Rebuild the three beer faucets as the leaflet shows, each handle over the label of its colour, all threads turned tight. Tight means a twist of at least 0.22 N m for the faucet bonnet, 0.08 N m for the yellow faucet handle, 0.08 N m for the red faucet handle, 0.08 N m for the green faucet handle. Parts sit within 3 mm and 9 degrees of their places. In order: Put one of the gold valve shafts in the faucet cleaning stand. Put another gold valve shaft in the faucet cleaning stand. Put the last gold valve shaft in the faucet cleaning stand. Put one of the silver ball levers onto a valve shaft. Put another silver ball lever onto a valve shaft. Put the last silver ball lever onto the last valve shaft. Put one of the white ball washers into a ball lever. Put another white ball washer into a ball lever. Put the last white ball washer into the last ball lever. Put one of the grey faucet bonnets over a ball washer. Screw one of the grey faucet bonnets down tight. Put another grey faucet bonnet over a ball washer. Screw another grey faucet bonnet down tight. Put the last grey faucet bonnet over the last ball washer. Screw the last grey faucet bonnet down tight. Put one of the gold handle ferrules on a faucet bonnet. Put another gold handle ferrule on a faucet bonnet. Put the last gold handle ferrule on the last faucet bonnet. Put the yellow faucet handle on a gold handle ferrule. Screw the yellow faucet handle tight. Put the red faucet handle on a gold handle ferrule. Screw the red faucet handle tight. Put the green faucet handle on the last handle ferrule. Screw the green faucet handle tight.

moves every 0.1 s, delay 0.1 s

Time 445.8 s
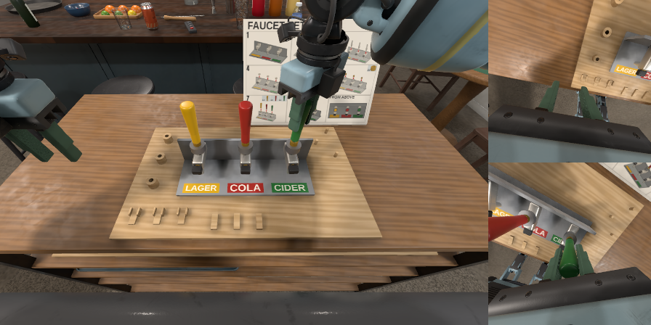C551 R527566328500600501582500557025e595525295 L420563304500600501600500501040e363528255 E500551

R500500500500557501500e502493498
R499500500500557500500
R499500500500556500500
R500500500500557501500e502493497
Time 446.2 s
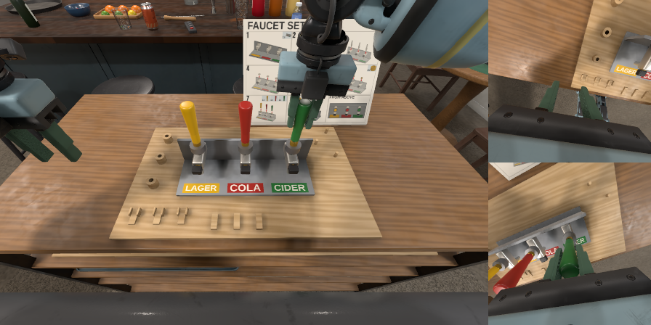C551 R527566329500600500597500475025e595522294 L420563304500600501600500501040e363528255 E500551

R500500500500557501500
R500500500500557500500
R500500500500557500500
R500500500501557500500e499489497
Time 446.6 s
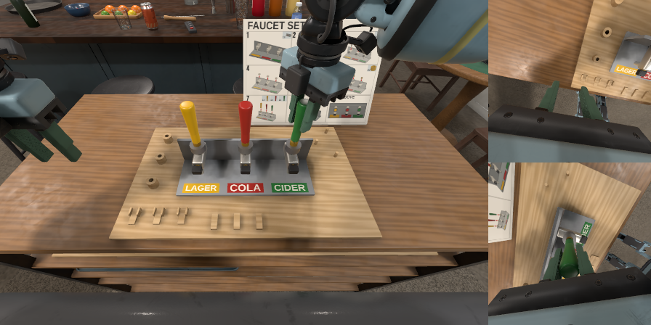C551 R527566329499600500543500410025e595519293 L420563304500600501600500501040e363528255 E500551

R500500500501557500500
R500500500500557500500
R500500500500557500500
R500500500500557500500
